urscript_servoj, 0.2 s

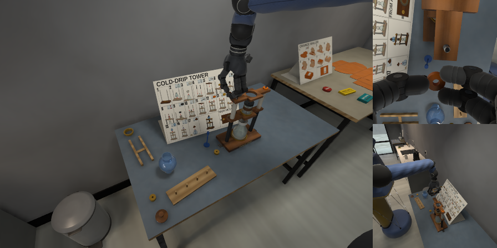R joints 126 45 -124 107 -76 21 -50, 740 -321 348, 0 1 -100, -95 -30 0, 11, tips 0 -18 158, 15 15 160, -15 15 160. Torso joints 673. Base. Head -10 43. Camera 137 -22 773, 72 -13 -69, -18 -98 0
servoj([2.1966, 0.7806, -2.1651, 1.8681, -1.3182, 0.3729, -0.8710])
rq_move(237)
set_thumb([0.000, -0.018, 0.158])
set_index([0.015, 0.015, 0.160])
set_middle([-0.015, 0.015, 0.160])
set_torso([0.673])
set_base([0.000, 0.000, 0.0000])
set_head([-0.1779, 0.7522])

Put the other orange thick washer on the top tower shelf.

servoj([2.2125, 0.8055, -2.1754, 1.8584, -1.3447, 0.3763, -0.9133])
rq_move(255)
set_thumb([0.000, -0.016, 0.156])
set_index([0.015, 0.012, 0.159])
set_middle([-0.015, 0.012, 0.158])
